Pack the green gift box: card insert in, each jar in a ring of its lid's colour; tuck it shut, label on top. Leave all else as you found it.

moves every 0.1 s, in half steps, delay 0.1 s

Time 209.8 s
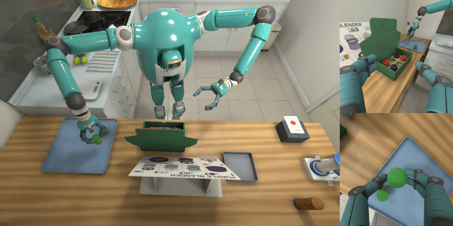C558 R402686334505595470423484438036t500473645i512525646m488527646e364611415 L538666377417521449448500585084t500551645i512450646m488450647e610596449

R622492527
R624494523e534518446
R624494523
R622494524
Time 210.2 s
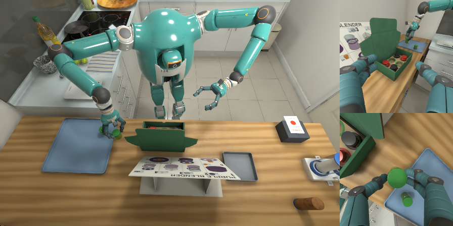C558 R429684340504595470423484439036t500473645i512525646m488527646e369614407 L538666377417521449448500585084t500551645i512450646m488450647e610596449

R621496522
R622496517
R625500510502502499500e585524429
R625506503e596522431
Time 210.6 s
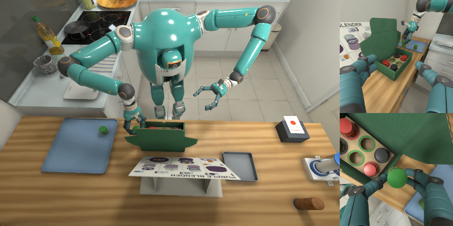C558 R456684345504595470422484439036t500473645i512525646m488527646e382620392 L538666377417521449448500585084t500551645i512450646m488450647e610596449

R618512493e600524440
R606516486499500498500e596526453
R585514484e580520468
R562512488
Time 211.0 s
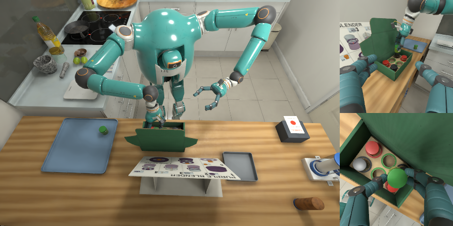C558 R480686343504595470422485439036t500473645i512525646m488527646e403625379 L539666377417521449448500585084t500551645i512450646m488450647e610596449

R535506491
R515504497
R502500499
hold
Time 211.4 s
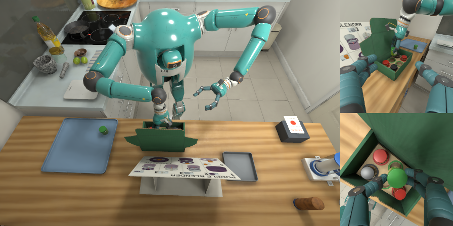C558 R487688341505595470422485439036t500473645i512525646m488527646e411628376 L538666377417521449448500585084t500551645i512450646m488450647e610596449

hold
hold
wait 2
R500512486
R501526473
